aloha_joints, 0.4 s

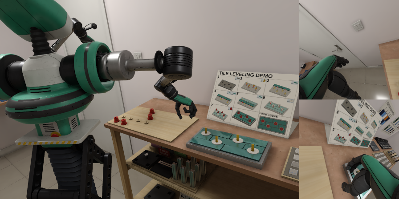R joints 84 106 -112 128 -145 79 -65, 281 -506 956, 1 0 -100, 21 -98 1, 37, tips 15 20 124, 24 73 125, 6 73 125, -10 40 66, -21 39 60. L joints 86 19 -50 87 48 -106 47, 548 60 1295, 0 0 -100, -100 0 0, 96, tips 15 12 123, 21 -106 124, 4 -106 125, -13 -107 122, -28 -104 102. Torso joints 372. Base. Camera -705 -555 1412, 92 21 -33, 18 -97 -13
[1.508, 0.335, -0.869, 1.520, 0.833, -1.855, 0.823, 1.00, 0.015, 0.012, 0.123, 0.021, -0.106, 0.124, 0.004, -0.106, 0.125, -0.013, -0.107, 0.122, -0.028, -0.104, 0.102, 1.472, 1.844, -1.963, 2.236, -2.522, 1.373, -1.132, 0.39, 0.015, 0.020, 0.124, 0.024, 0.073, 0.125, 0.006, 0.073, 0.125, -0.010, 0.040, 0.066, -0.021, 0.039, 0.060, 0.372, 0.000, 0.000, 0.000]

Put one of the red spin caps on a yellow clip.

[1.507, 0.335, -0.869, 1.520, 0.833, -1.854, 0.823, 1.00, 0.015, 0.012, 0.123, 0.021, -0.106, 0.124, 0.004, -0.106, 0.125, -0.013, -0.107, 0.122, -0.028, -0.104, 0.102, 1.460, 1.532, -1.923, 2.205, -2.475, 1.471, -1.045, 0.39, 0.015, 0.020, 0.124, 0.023, 0.072, 0.126, 0.006, 0.072, 0.125, -0.011, 0.040, 0.066, -0.020, 0.039, 0.060, 0.372, 0.000, 0.000, 0.000]
